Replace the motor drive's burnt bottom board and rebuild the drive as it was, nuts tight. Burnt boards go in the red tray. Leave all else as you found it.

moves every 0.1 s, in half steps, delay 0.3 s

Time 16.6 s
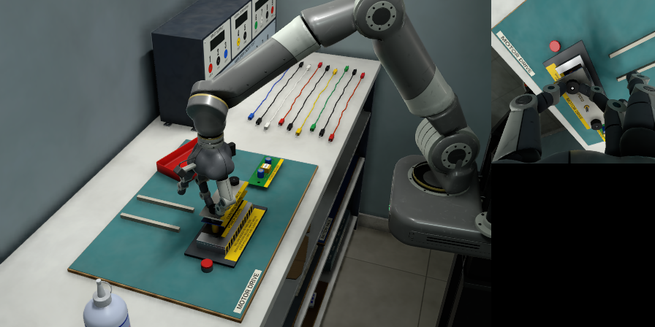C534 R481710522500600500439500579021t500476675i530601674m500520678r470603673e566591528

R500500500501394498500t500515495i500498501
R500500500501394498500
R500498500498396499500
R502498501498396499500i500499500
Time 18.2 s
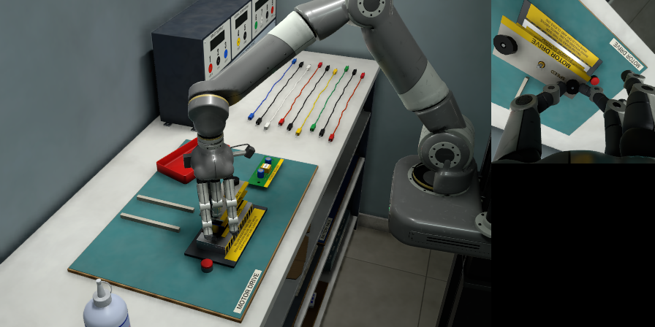C534 R481710522500600501530500404021t500476676i530595677m500520678r470603673e564594547

R499498502500456500500
hold
R499500502500500500500t500513495m500478491
hold
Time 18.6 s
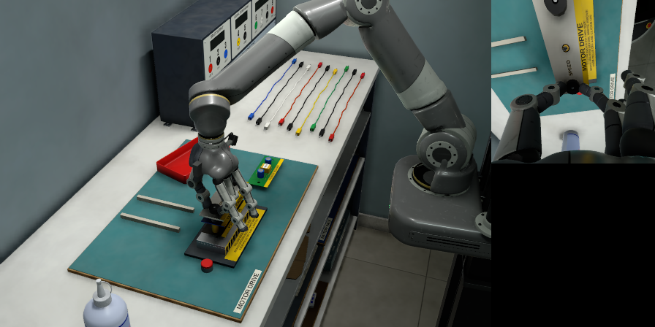C534 R481710522500600500588500453021t500476676i530595677m500520678r470603673e563596553

Rt500508497m500487495r500503498
Rt500501500m500498500r500501500
R500498500500518500500t500499500m500501500
R500498500500560500500t500497500m500502500
R500498500500592500500t500496500m500503500
R501496498500602500500t500495500i500506497m500505500r500504498
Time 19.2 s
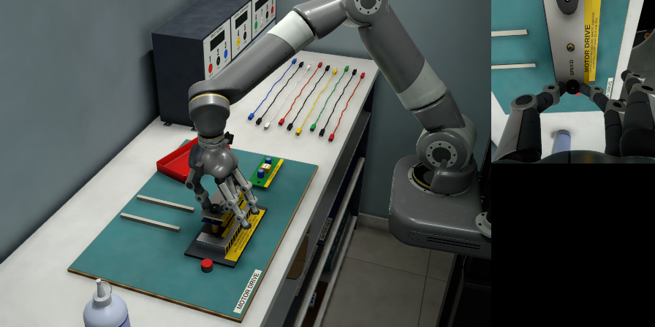C534 R481710522500600500588500453023t500475676i530594677m500521679r470603674e563596552

R499498498500604500500i500517491m500505499r500512492
R500500500502606501500t500498500i500517491r500515489
R500500500502606501500i500516490m500501500r500510492
R500500500500604500500i500511492
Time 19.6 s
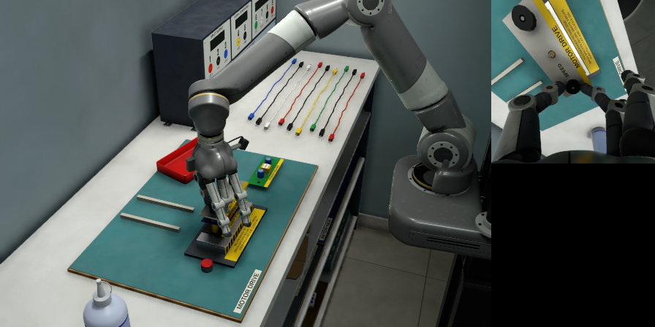C534 R481709522500600500547500412030t500472676i530595676m500525679r470605672e564594548

R499500502500604500500r500505496
R499500502500604500500i500505496
R500498500500604500500i500505496
R500498500502604501500i500505495r500505496
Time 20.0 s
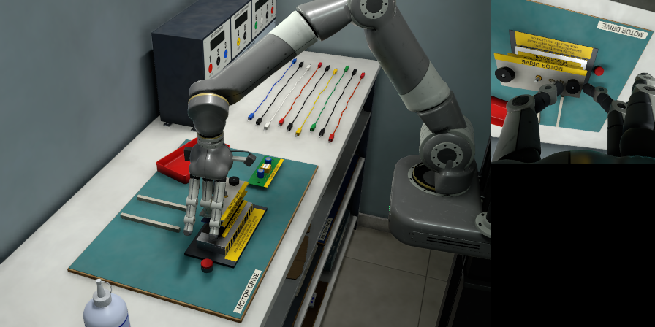C534 R481710522500600500458500409035t500470676i530616664m500528678r470613667e565593541

R500500500502604501500i500505495r500505496
R500500500499606502500i500505496r500505496
R499500502499606502500r500505496
R501500502500604500500
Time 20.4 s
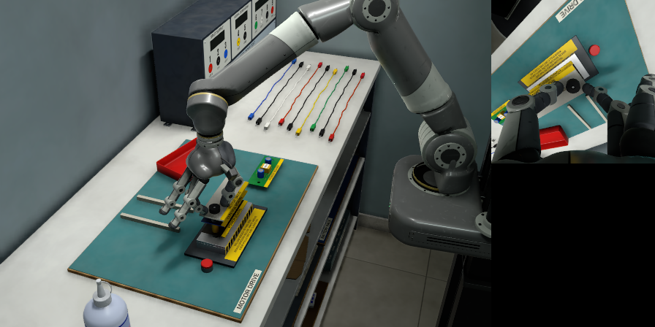C534 R481709522501600500409501458034t500470676i530621661m500528678r470619662e565592537

R500500500500604500500i500501499
R500502500500604500500t500502500m500498500
R502502501500604500500t500505500m500494500
R502502501500604500500
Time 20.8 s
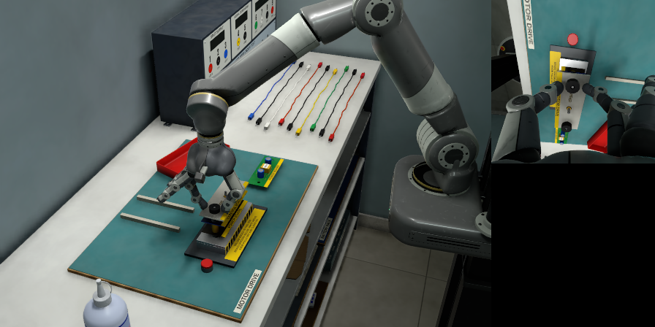C534 R481709522500600500408500538034t500470676i530625657m500528678r470623658e566591532

R500502500502580501500t500505500m500494500
R500502500502536501500t500501500m500498499
R499500502500482500500t500505498i500497503m500491496r500500499
R500500500500432500500t500511496i500493506m500483493r500496503
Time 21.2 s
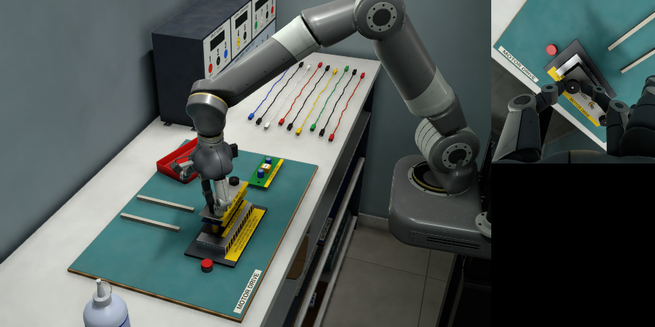C534 R481710522500600500472500596026t500474676i530625657m500523678r470623659e566591526

R500500500500404500500t500514495i500493506m500478491r500493506
R500498500500396500500t500514495i500492506r500493505
R500498500500394500500t500514495i500492506m500478492r500495504
R500498500498394499500i500492506r500495503
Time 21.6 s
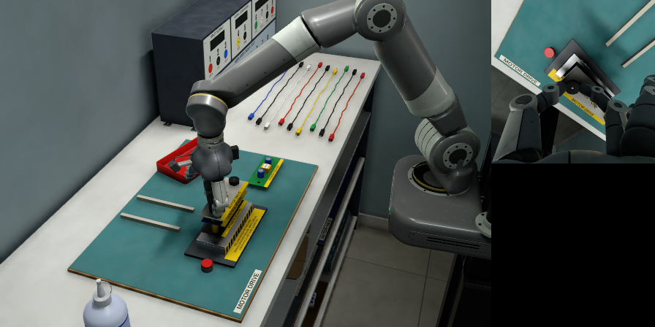C534 R481710522500600500448500586021t500476675i530620661m500520677r470617664e566591528

R500498500498394499500i500492505r500494504
R500498500500396500500i500492505
R500498500500396500500i500493504r500494503
R500498500501396498500i500492504
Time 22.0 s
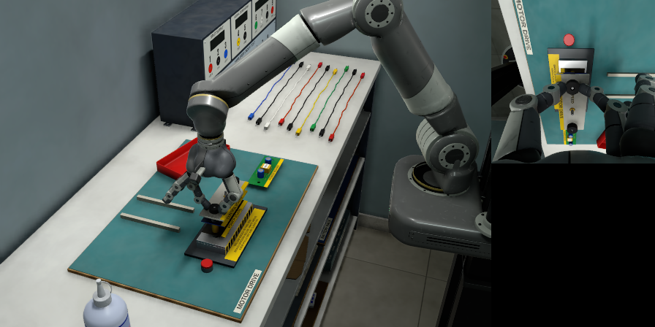C534 R481710522500600500405500530021t500476675i530612667m500520677r470611668e566591532

R502498501501394498500r500496502
R502498501500396500500i500494503r500494503e498504531
R502498501500396500500i500494503r500494503
R502498501500396500500
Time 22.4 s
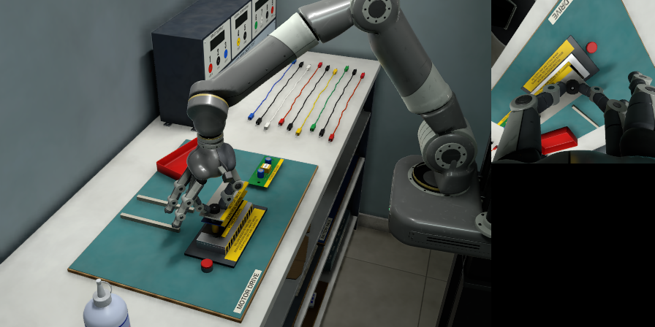C534 R481710522500600500412500452021t500476675i530603672m500520678r470603672e565592537

R502500501500396500500r500496502
R501498502501396498500
R501498502501394498500
R501500502500394500500
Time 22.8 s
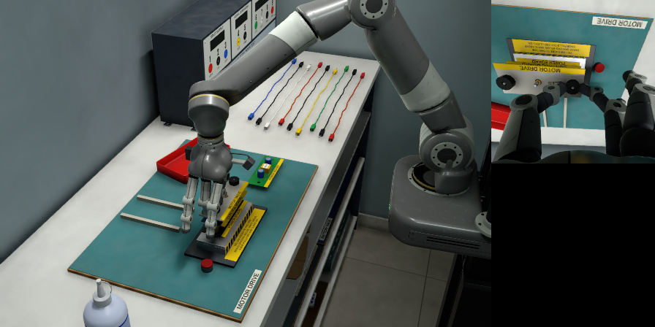C534 R481710522500600500475500403021t500476675i530596676m500520678r470598675e565593543

R501498502500398500500
R501498502500400500500
R499500502500426500500
R499498502500468500500
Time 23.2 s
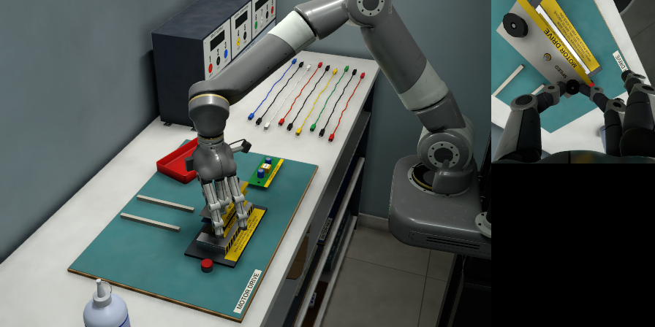C534 R481710522500600500562500421021t500476675i530595676m500520678r470595676e564595550

hold
hold
Rt500510496m500484494
R500498500500510500500t500503499m500495499
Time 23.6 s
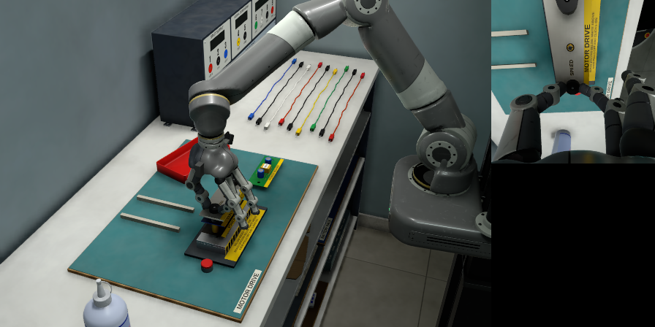C534 R481710522500600500589500455021t500476675i530595676m500520678r470595676e563596553

R500498500500546500500t500499500m500501500
R500496500500586500500t500498500m500502500
R500496500502602501500t500496500m500503500
R500498500502604501500t500496500m500503500
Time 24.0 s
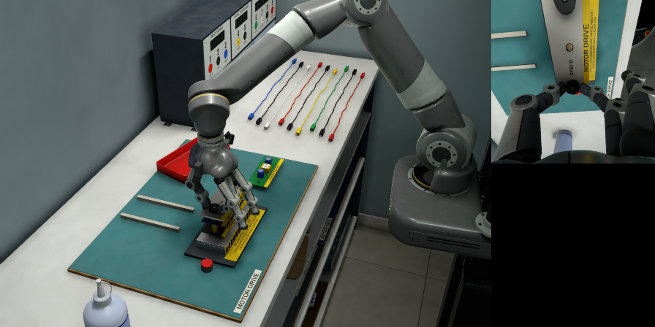C534 R481710522500600500581500441023t500475675i530595676m500521678r470595676e563595552

R500500500500606500500m500502499
R500500500500606500500t500499500
R500500500500604500500i500512494m500502500r500512493
R500500500500604500500i500518490m500502500r500517491
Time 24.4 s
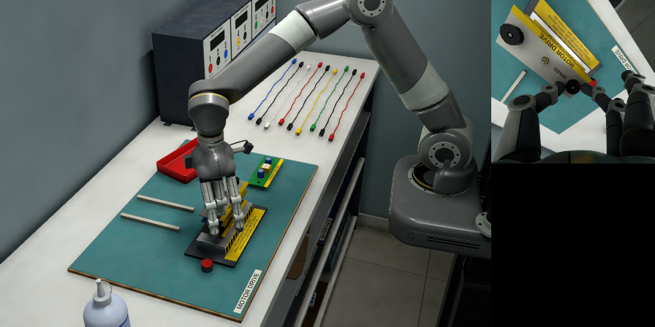C534 R481709522500600500524500403030t500472676i530595676m500525678r470595676e564594547

R500500500502604501500t500499500i500519489r500523486
R500498500502606501500i500515490r500516489
R500498500500606500500i500511491m500501500r500507494
R499500502500604500500i500507494r500505496
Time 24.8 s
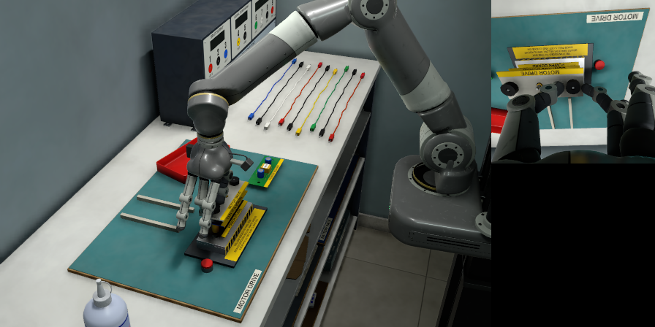C534 R481710522500600500438501422032t500471676i530611668m500527678r470613667e565592540

R499500502500604500500i500505496r500505496
R500500500499604502500r500508493
R500500500502604501500i500505496r500505495
R502500501500604500500i500503497
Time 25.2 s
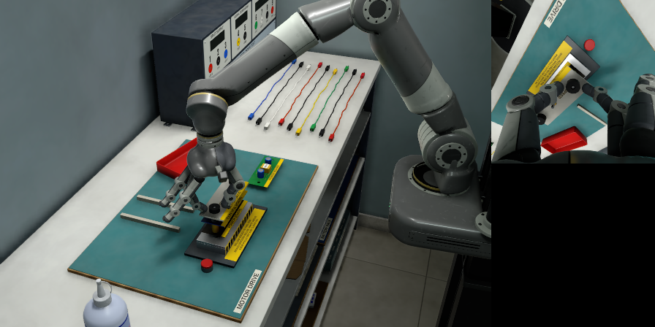C534 R481709522501600500402501482034t500470676i530619662m500527678r470618663e565592536

R500502500500604500500
R502502501500604500500t500504500m500496500
R500502500502606501500
R500502500502592501500t500504500m500496500
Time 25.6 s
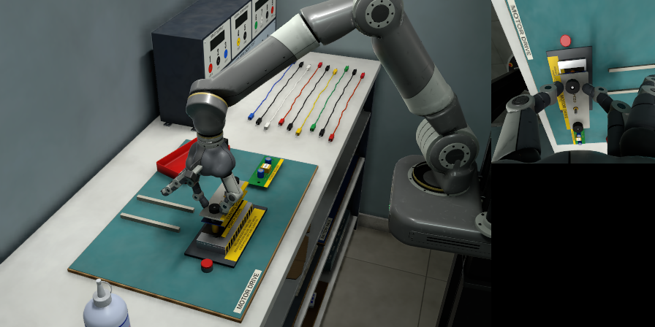C534 R481710522500600500419500559034t500470676i530623659m500527678r470624657e566591531

R500500500500550500500t500499500m500496500
R499500502500500500500t500499500m500496500
R500500500500446500500t500501500m500499500
R500500500500408500500t500508498i500501499m500491497r500497503
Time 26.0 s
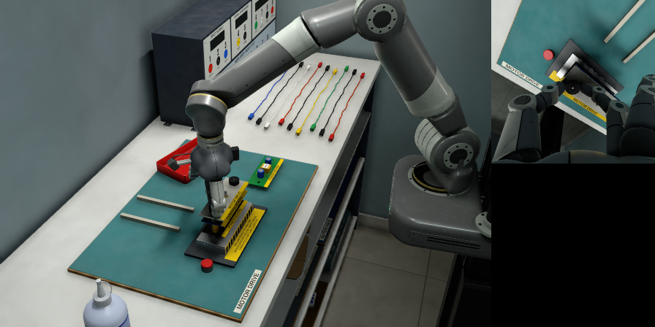C534 R481710522500600500478500598027t500474676i530621660m500524678r470625657e566591526

R500500500500396500500t500514496i500497502m500483493r500494505
R500500500500396500500t500516495i500494505m500478491r500493506
R500498500498394499500t500514495i500493506r500492506
R500498500498394499500t500514495i500495504m500478491r500492506e497502532
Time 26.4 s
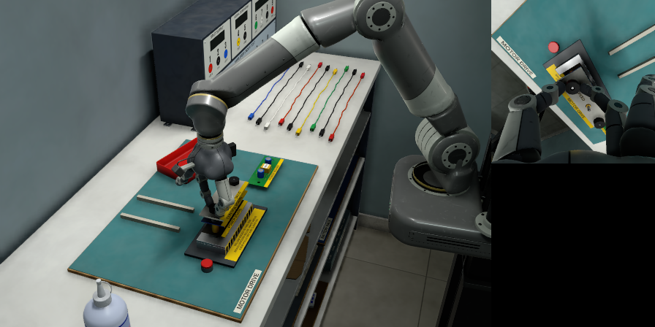C534 R481710522500600501436500577023t500474675i530620661m500521677r470623658e566591528

R500498500500396500500i500495503r500492506
R500498500500396500500t500514495i500496503r500492505
R500498500500396500500r500492505
R500498500500394500500r500492505
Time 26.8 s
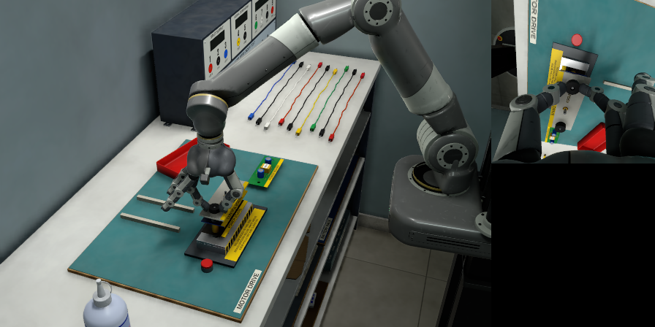C534 R481710522500600500400500506021t500476675i530612667m500520677r470614665e565592534

R502498501500394500500i500501499r500492505
R502498501501396498500r500492504
R502498501501396498500r500493504
R502498501498396499500r500494503
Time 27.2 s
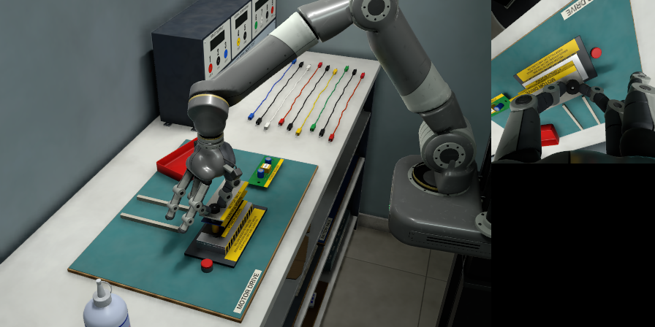C534 R481710522500600500427500431021t500476675i530608670m500520677r470605671e565592539

R502498501498396499500
R502498501500396500500
R502498501500394500500
R501498502500396500500
